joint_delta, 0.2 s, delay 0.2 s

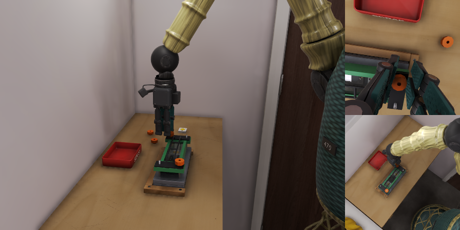R joints 154 6 -2 123 -11 -31 24, 606 -271 983, 0 -1 -100, -34 -94 1, 23. Torso joints 609. Camera 631 663 1364, -5 -94 -34, -100 5 1

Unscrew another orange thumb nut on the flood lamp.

R502518514501466500439515
